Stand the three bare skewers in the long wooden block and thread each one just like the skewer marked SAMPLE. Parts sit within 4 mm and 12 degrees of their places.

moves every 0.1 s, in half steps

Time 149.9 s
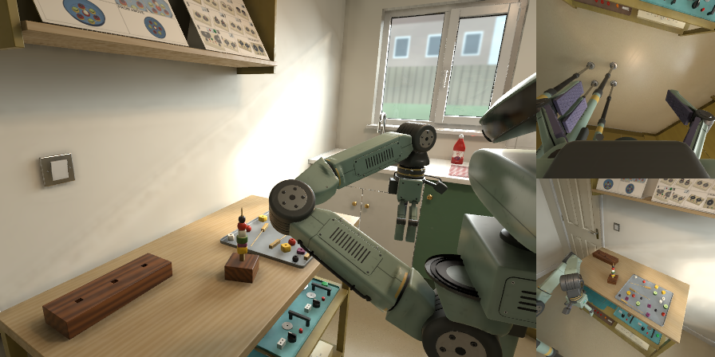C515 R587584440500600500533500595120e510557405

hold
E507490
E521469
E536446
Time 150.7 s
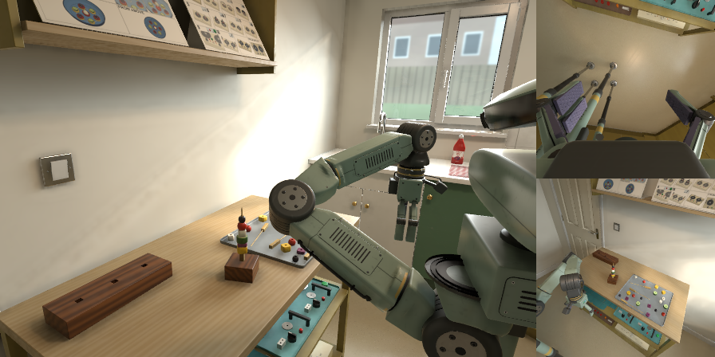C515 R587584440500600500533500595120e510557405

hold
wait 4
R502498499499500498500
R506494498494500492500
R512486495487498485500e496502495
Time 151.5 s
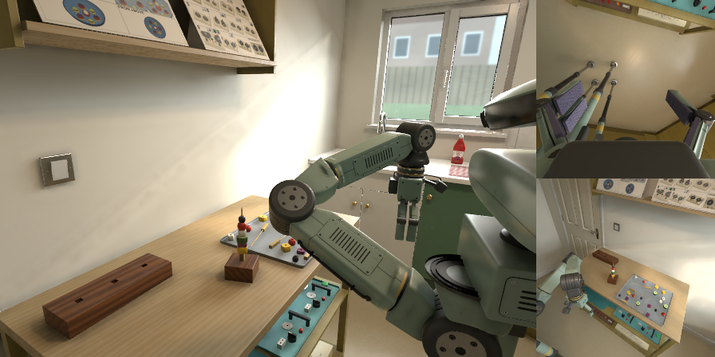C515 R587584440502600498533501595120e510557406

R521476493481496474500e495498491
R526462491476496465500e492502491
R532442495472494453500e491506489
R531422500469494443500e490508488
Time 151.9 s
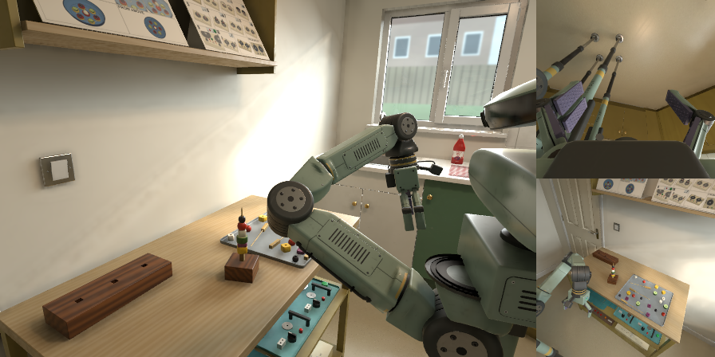C515 R593576439527595482531509595120e509557404

R529396507467492434500e489508486
R520376515469490427500e487508485
R504354527472486422500e486510483
R482338538474484418500e484514484
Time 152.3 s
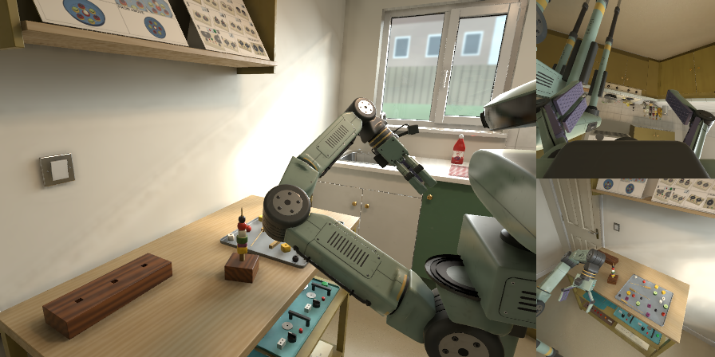C515 R597554441566568468531515594120e507558401

R459328547478482417500e485512481
R432326553481482417500e487510485
R410332551484482420500e487512485
R390342549487480425500e487512485
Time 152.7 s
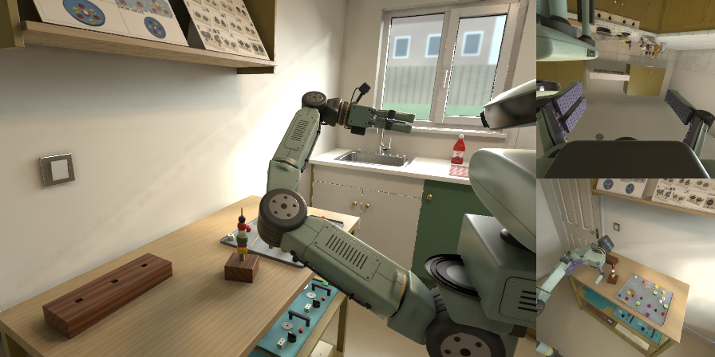C515 R583512452596507473526512596120e505560397

R385366540492480434500e487512485
R386386535494482440500e489510486
R399414526496486451500e491510489
R420438516496490464500e494508492
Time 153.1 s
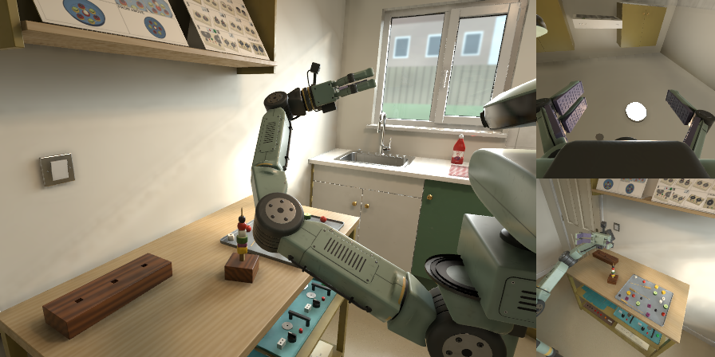C515 R560488460593466486518507598120e503561395

R448462509497494477500e495506494
R477482503498498488500
R494496499
hold
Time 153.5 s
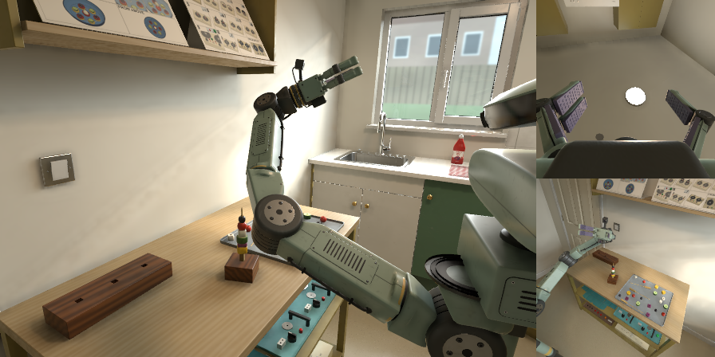C515 R553483461589456488516506599120e502562394

hold
hold
hold
R506496498499504498500
R512490493497508500500
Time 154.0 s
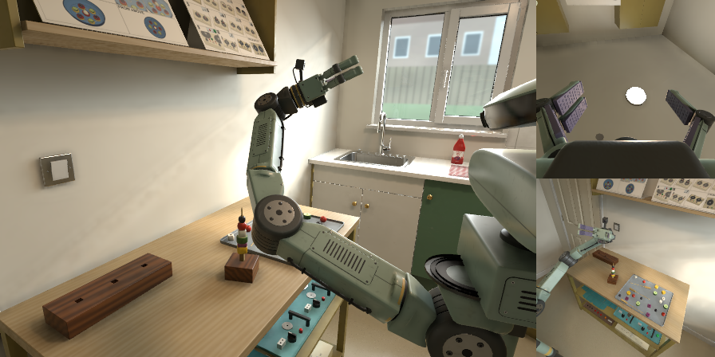C515 R554482460589455487518507598120e502562394

R520484486494514499500e507502518
R528476477492522499500e511504530
R534470472490530498500e516506538
R534466466489536499500e521504545
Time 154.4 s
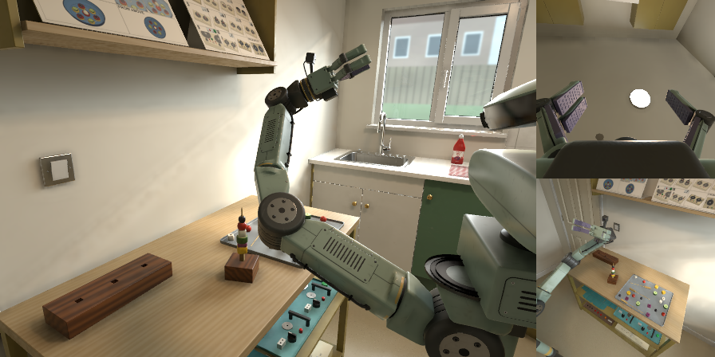C515 R559478456586454477532512594120e505562400

R537462457484542500500e524504548
R535458451483546501500e528506550
R531456443484552503500e534506557
R524456438484558506500e541506562
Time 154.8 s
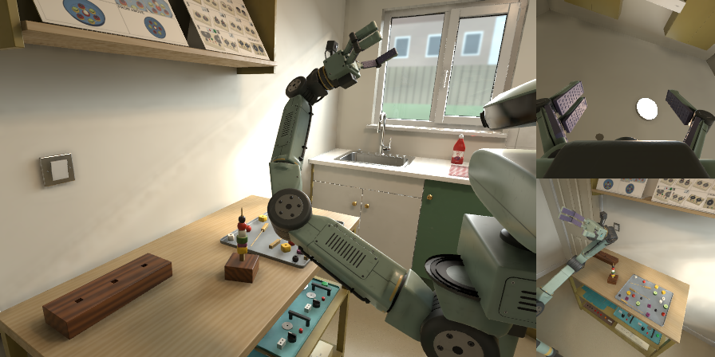C515 R566469446575451455561523576120e511563411

R518458434484564508500e549508566
R505460431485568513500e557510569
R494464433487572516500e564510569
R479470437488574517500e569510568
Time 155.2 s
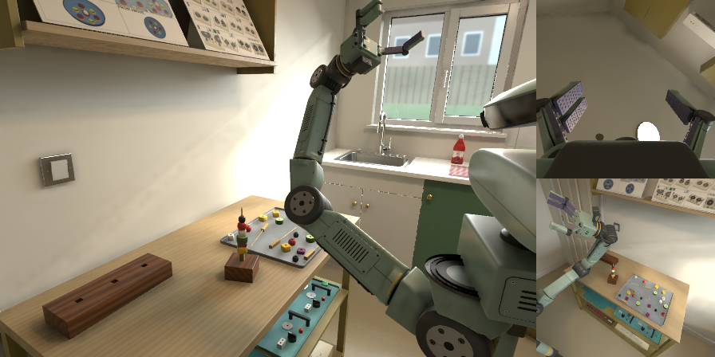C515 R568460431550450429586537535120e522564425

R466476443492578522500e578514566
R452484454495582525500e585512565
R441494466502584527500e595514562
R432506481507582528500e597514555
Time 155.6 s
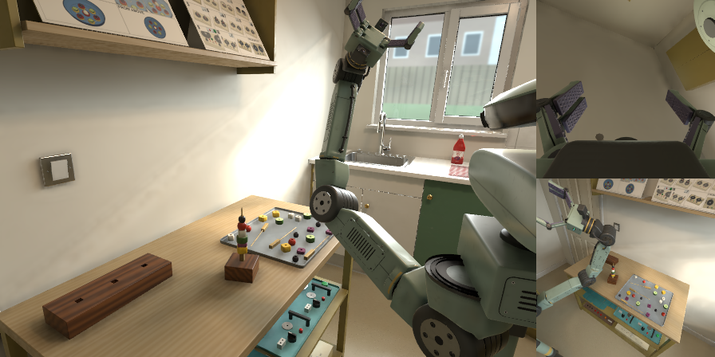C515 R558456421511453412582554482120e540567438

R421516495513582525500e599514548
R408528508521584522500e604512541
R392544519531586513500e610506533
R365566531541590500500e611502525
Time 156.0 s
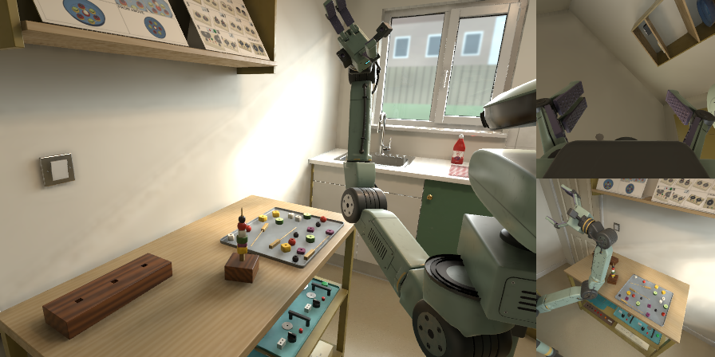C515 R534464423456469416546573449120e561570447

R347592544548588483500e602496514
R346618555551582468500e592492505
R353642564555576457500e581486498
R377658565557564450500e565480493
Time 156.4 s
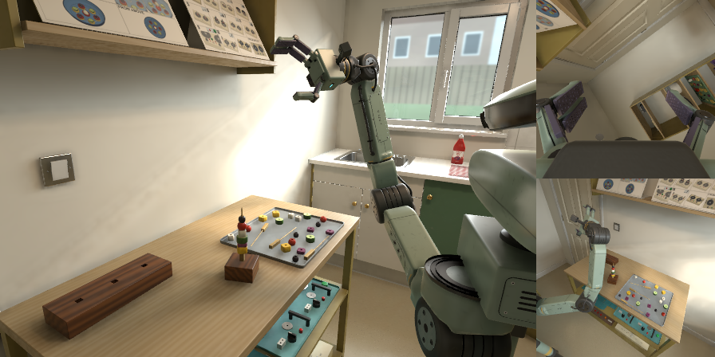C515 R503490434414512450536583457120e580569448

R402676560559552443500e555478491
R431688549560536438500e541476490
R461686535557522434500e530474489
R486682524554512430500e518470488
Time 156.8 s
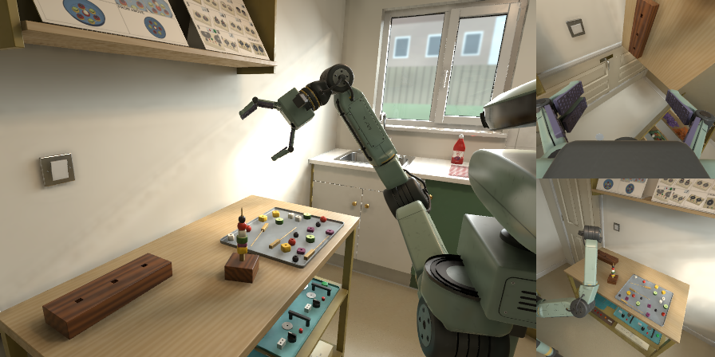C515 R490530444424563486565574481120e589565447

R511664514546502431500e508470488
R530650511542496432500e504472489
R543630511536492434500e502474490
R547606510528492440500e500476490
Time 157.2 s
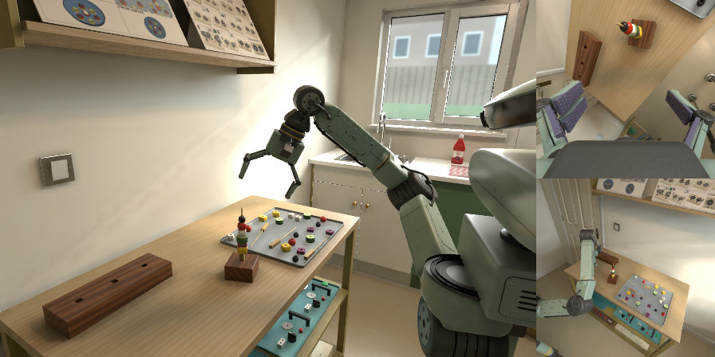C515 R497561447463593507593537500120e591560445

R549588509524492447500
R548568507518494456500
R542550507513496466500
R534536506510496471500
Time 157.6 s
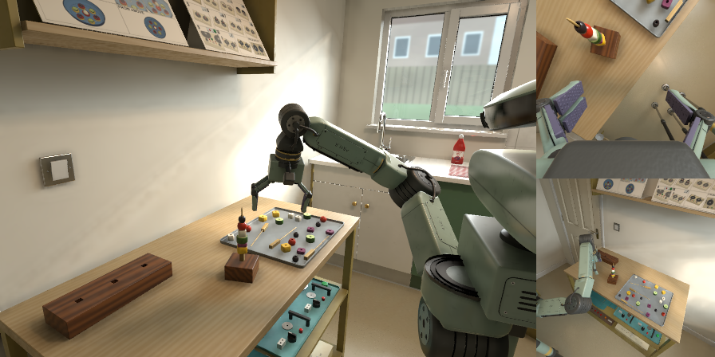C515 R506575449491598519599508508120e592557443

R522524505506496479500
R513512503504498489500
hold
hold
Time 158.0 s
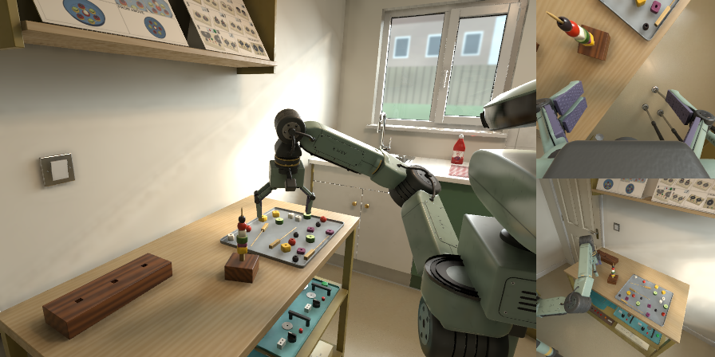C515 R509577449498598521600500509120e591556443

hold
R510516515500502500460e519500498
R524532535503502500460e537506498
R533548559506502501460e551512496
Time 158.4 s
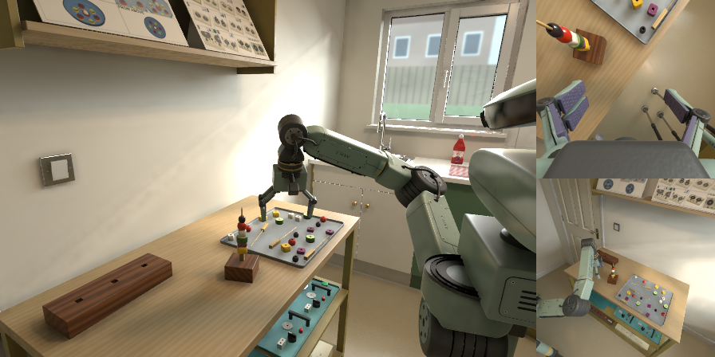C515 R512581454498597523600500508112e595556443

R533560574508502501460e550522498
R529566585510504502460
R519564588510504502460
R505560594511504501460
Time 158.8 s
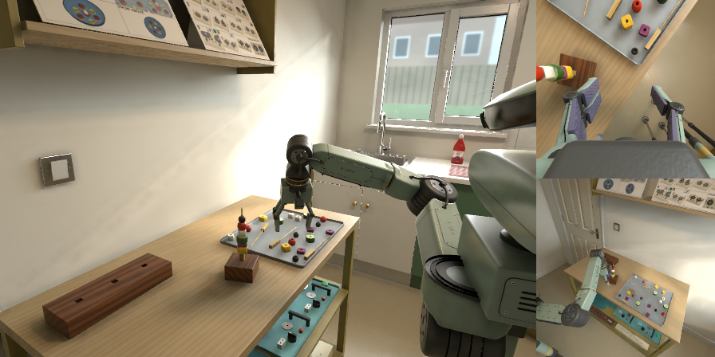C515 R517595472498596529600500505077e604563443

R492558597513504500460
R478556596511504501460
R467550595511504501465
R455544594511502501500
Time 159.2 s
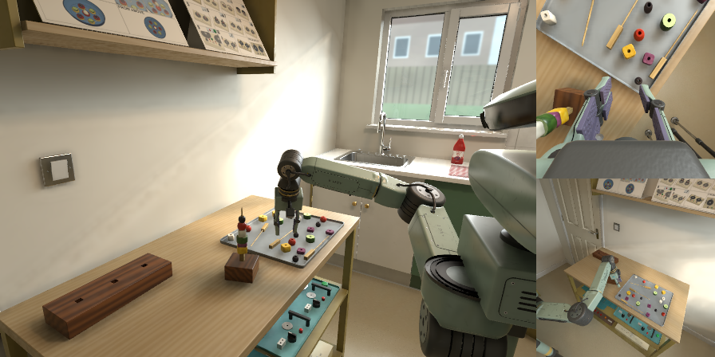C515 R512607493499593536600500502040e599569446

R446540591511502501500
R438534588511504501500
R433530586511504501500
R428528583511502501500
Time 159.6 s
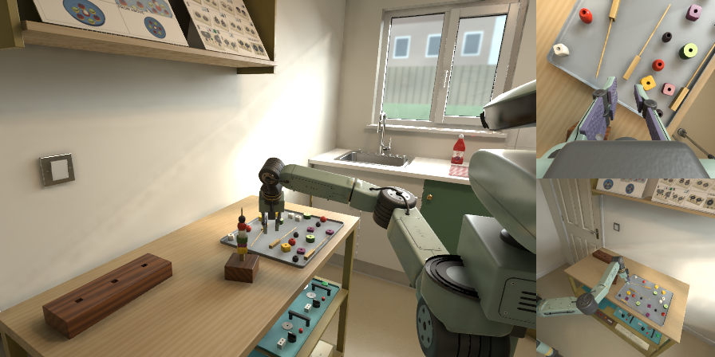C515 R500614512501591541600499500028e583573449

R430524576511502501500
R442518558508502501500
R458512540507502502500
R478504521
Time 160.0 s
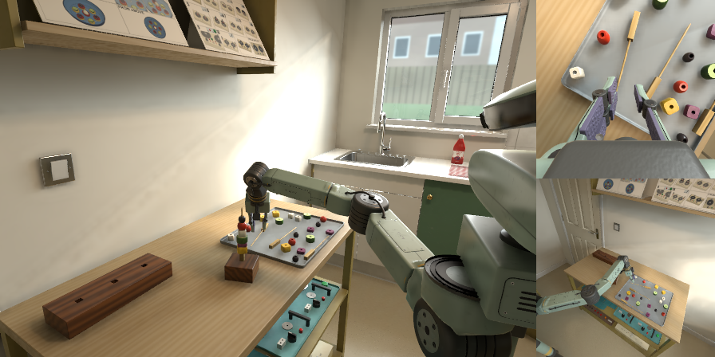C515 R489618523501589545600500498028e566576449

R491500508
R497498500503498500500
hold
hold
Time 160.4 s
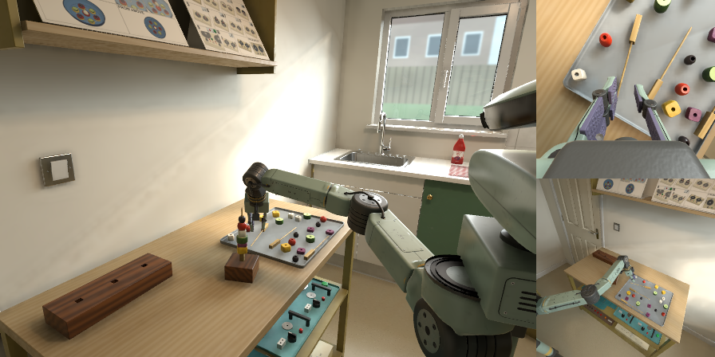C515 R489618523501589546600500499028e565576449

hold
hold
R497500500
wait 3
B504501497
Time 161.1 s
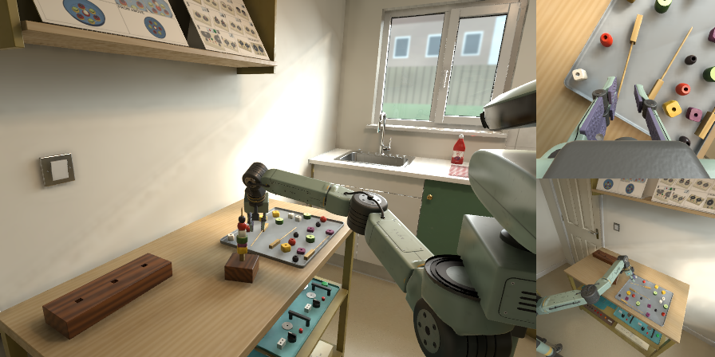C515 R488618523501589547600500499028e565576449

B515505487
R498500501 B530509474
B543513463
B551515457
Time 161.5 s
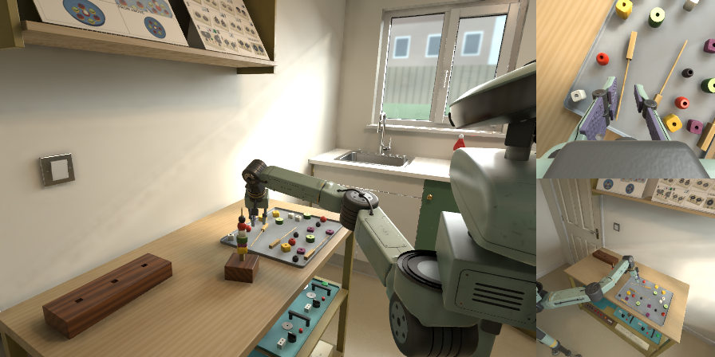C515 R490617536505588546600500490028e560576454

B553515455
B550514457
B542512464
B528508476
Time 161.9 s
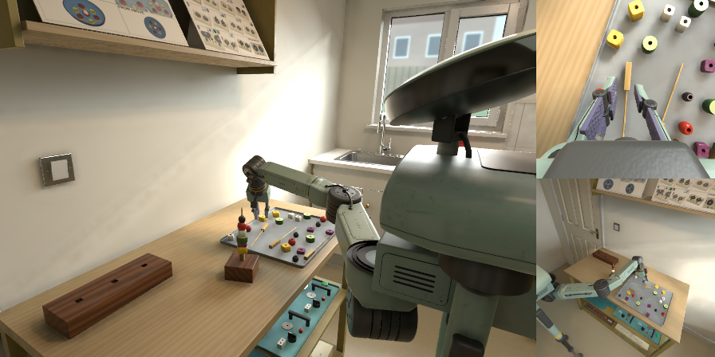C515 R492618553510589545598500479028e553576464

B513503489
hold
hold
hold
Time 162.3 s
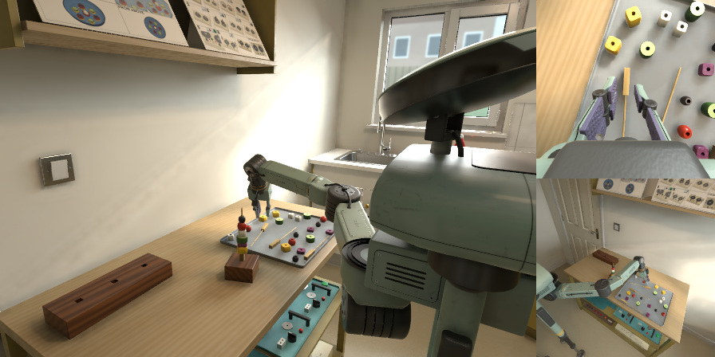C515 R493617555510589545597500478028e552576466

hold
hold
hold
R500520497500504500500
R499540494500506500500
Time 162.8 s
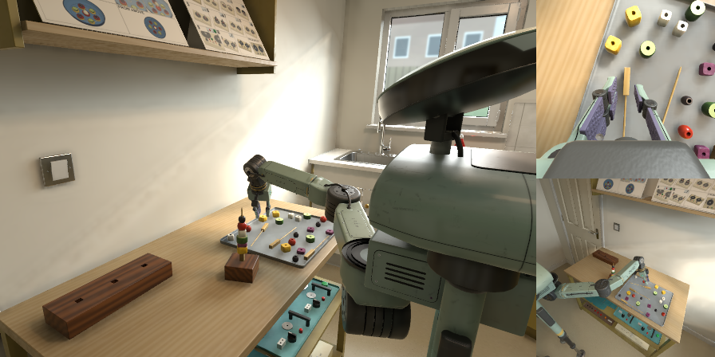C515 R493619555511588545597500477028e552577466

R498556493500506500500
R499558494500506500500
R500550497
R500538500
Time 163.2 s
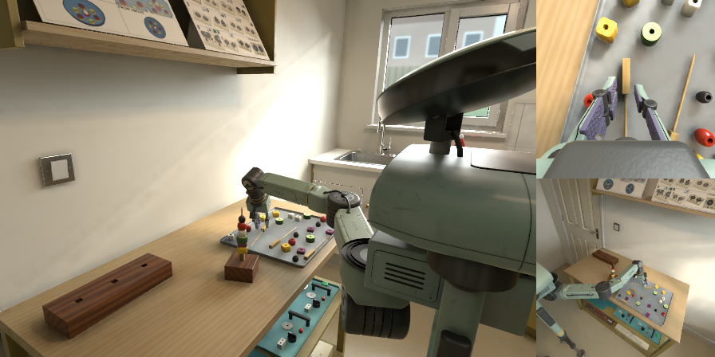C515 R493630554513588545596500473028e553582467

R500522500
hold
hold
R500502500500500500472
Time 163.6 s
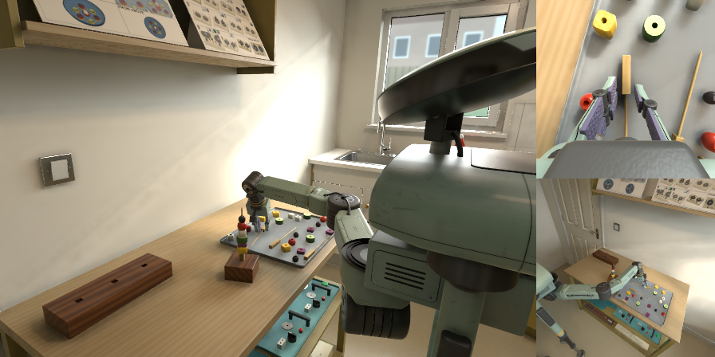C515 R493633554513588545596500473028e553583467

hold
hold
hold
hold
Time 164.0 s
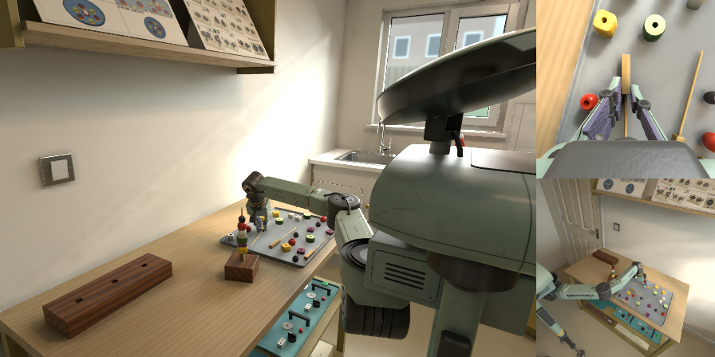C515 R493633554512588545596500473014e553583467

hold
hold
hold
hold
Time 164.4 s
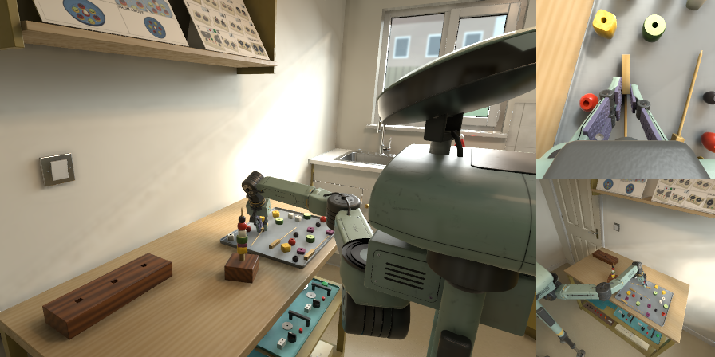C515 R493633554513588545596500473013e553583467

hold
hold
hold
R503502500
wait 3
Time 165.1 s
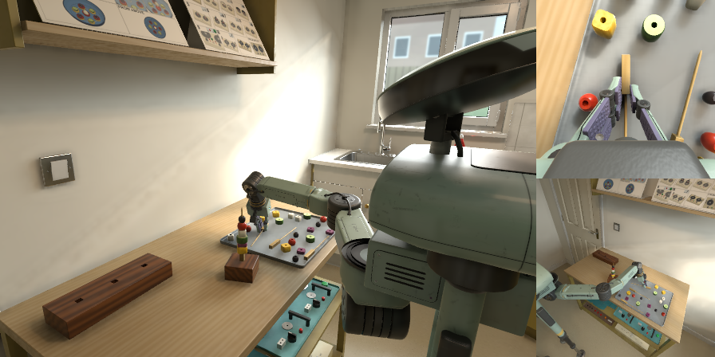C515 R493633553512588545596500473013e554583467

R500476500497504500500
R497450498493508502500
R482430484486516504500
R468430467482522506500
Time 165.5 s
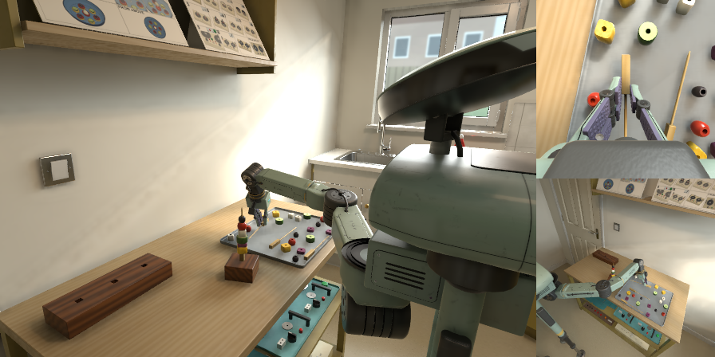C515 R492624552513591539594500467013e549579466

R450448448479526507500
R439472432477530510500
R433486427479530511500
R434486425477530513500
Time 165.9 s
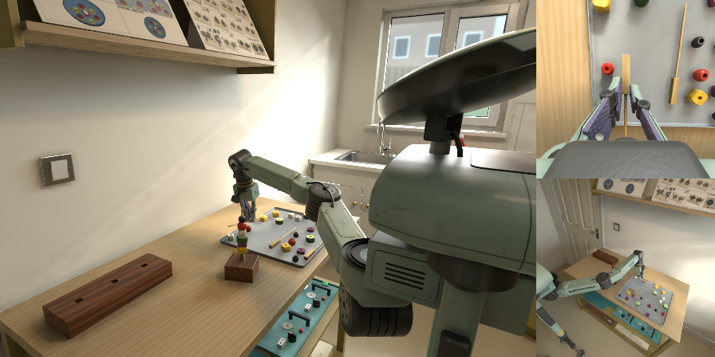C515 R480617539513597522585500448013e536575465

R436486426479530514500
R434488425478530515500
R437490425479530517500
R437488425481530518500
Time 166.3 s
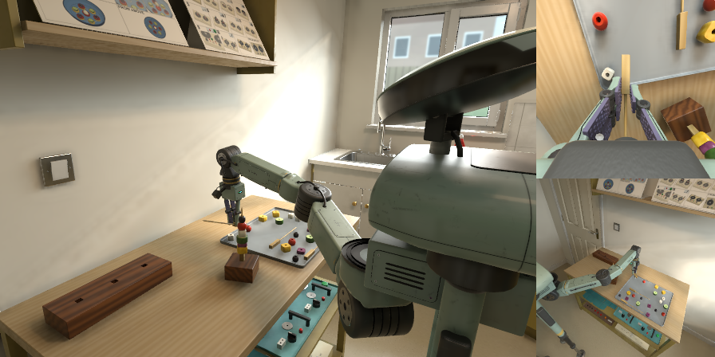C515 R468614525506600507574500433013e530575464

R435486424482530519500
R437488425484528520500e509518505
R437488425484528523500e514524508
R439488426484530523500
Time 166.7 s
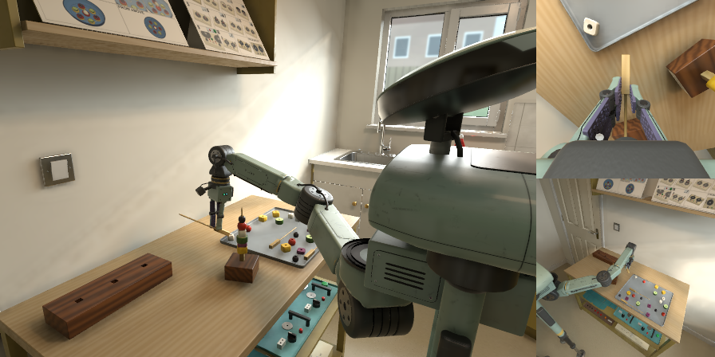C515 R452611507490599494555500417013e531578464

R438488423485530522500
R438490420487530523500
R438490423490528525500
R437488422492530527500
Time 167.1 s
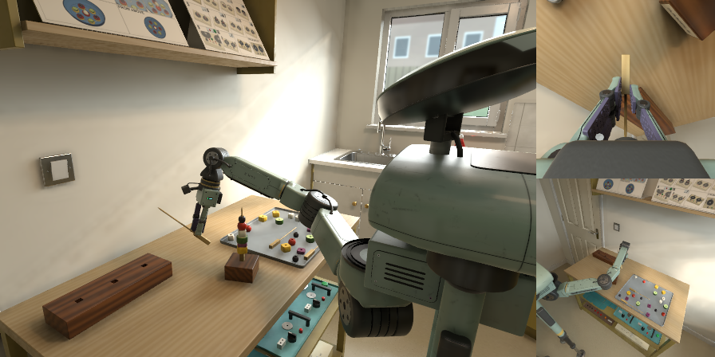C515 R441609492474596489538500407013e535582466

R435488421492530527500
R437490422492528527500
R436490419495528526500
R436490419496530528500
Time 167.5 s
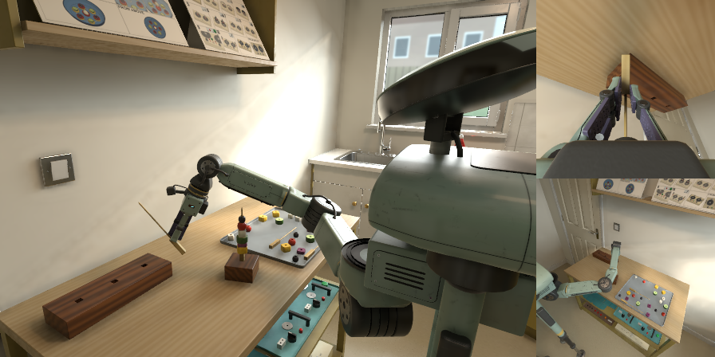C515 R425606473453588493514500401013e537586467

R438490420499530527500
R436490419499530527500e486510499
R434490415500530528500e477506497
R433490417502528527500e462496493
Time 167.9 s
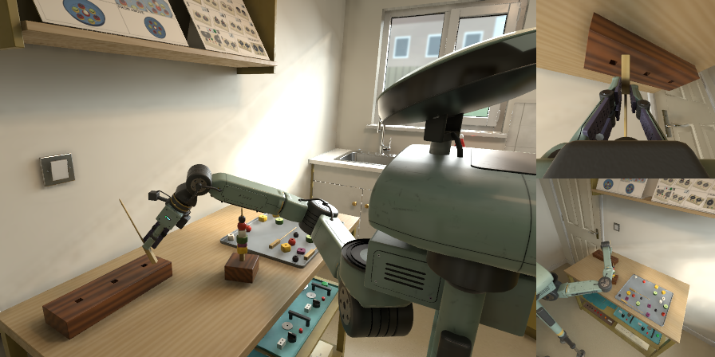C515 R413604458438579503494500400013e535587466

R435488418505528527500e452490490
R433490417506530525500
R433490414507530526500
R435490418507530526500
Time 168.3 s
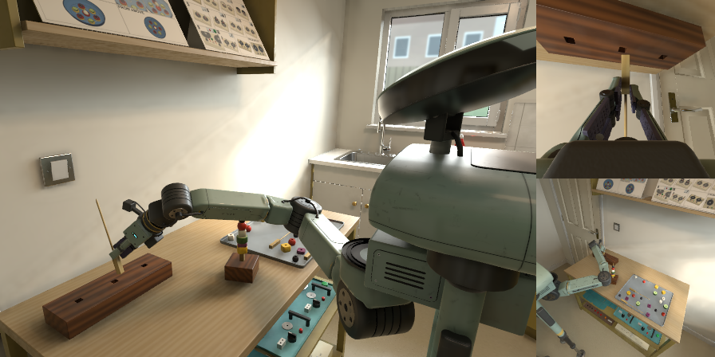C515 R397602438426564523470500404013e521584463

R435490418509530525500
R438494423510528523500
R455506444509522517500
R475516467506514512500
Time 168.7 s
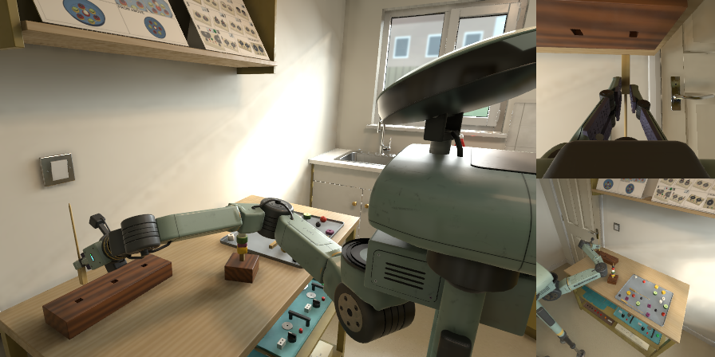C515 R385601422423549541452500412013e501583453

R489514489
hold
hold
hold
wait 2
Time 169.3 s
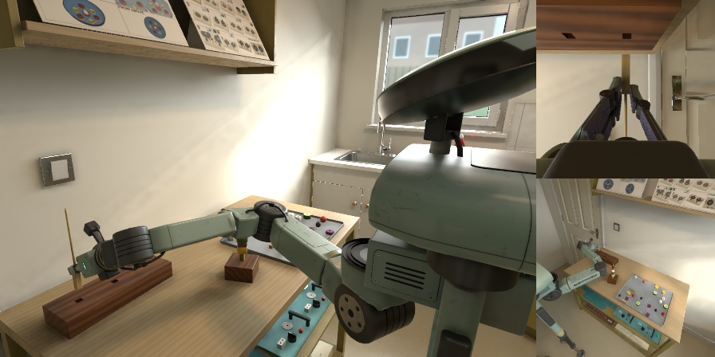C515 R383603420423547544450499413013e499584452

hold
R498518499500502500500
R494536498
R494540498
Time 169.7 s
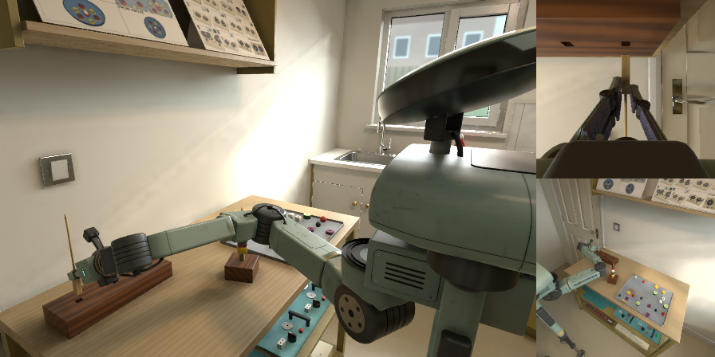C515 R383608420424547544449500414013e498586452

R498534499
R501526498
R500524500
hold
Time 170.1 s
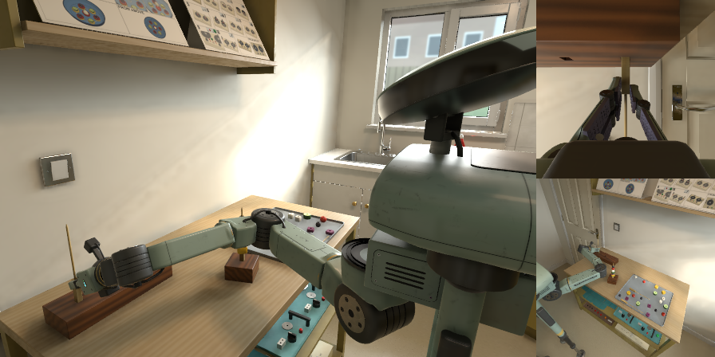C515 R382613420424547544449499414013e498589452

hold
hold
R500500500
R500504500
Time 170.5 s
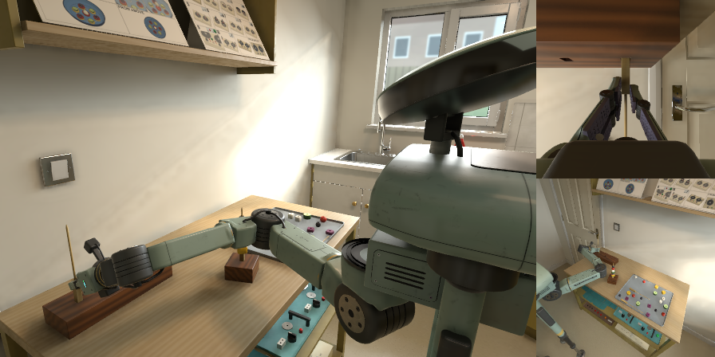C515 R382613420424547544449499414013e498590452

R500516500
R501528498
R501536498
R500532500
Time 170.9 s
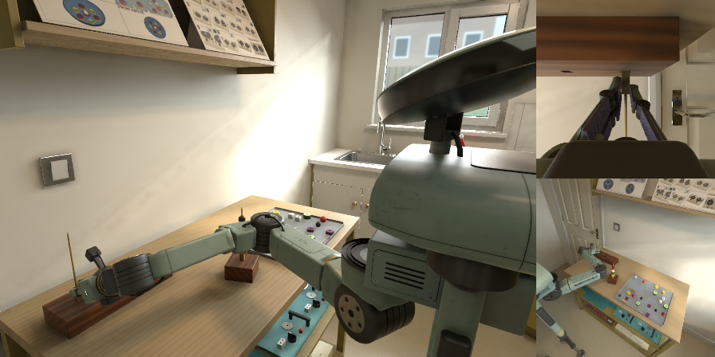C515 R383619420424547544449499414013e498592452

R500518500
hold
hold
R500502500501500498517
hold
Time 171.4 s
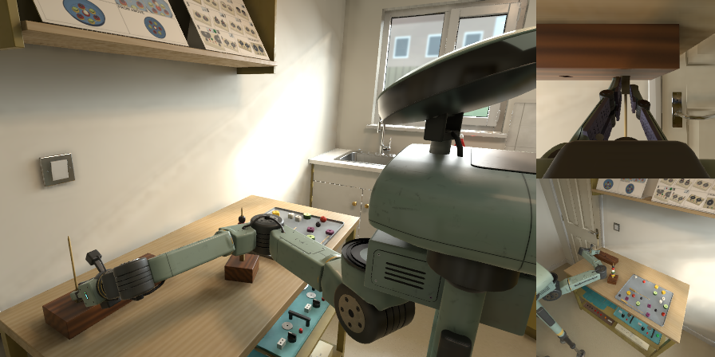C515 R383621420424547545450500414013e497594452

hold
hold
hold
hold
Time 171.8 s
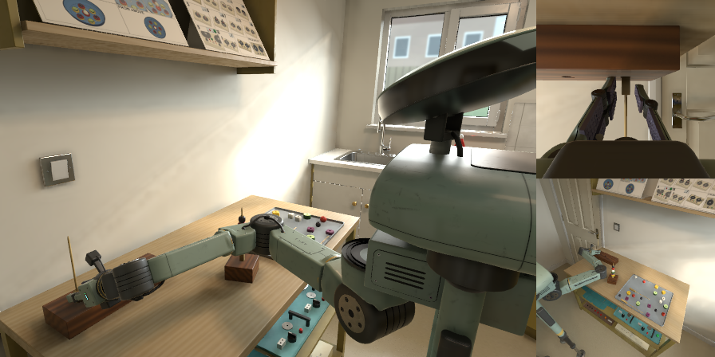C515 R383621420424547545449500414030e497594452

hold
hold
R519490489498502499500
R542480479495506496500e503480502
R565470475493512492500
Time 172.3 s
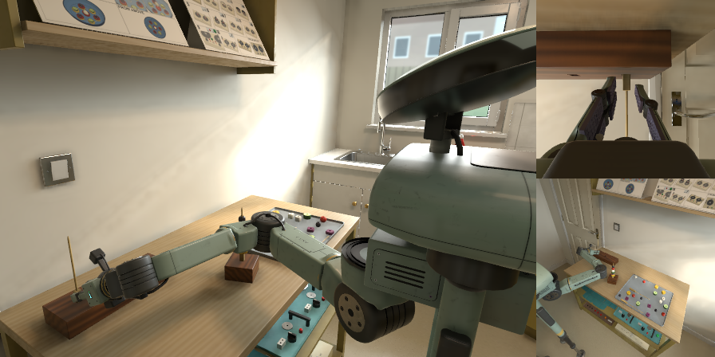C515 R388618417426549546447499415030e498592452

R580468486491518485500
R578480524488522480500
R566492562485526480497
R561500581483528479500
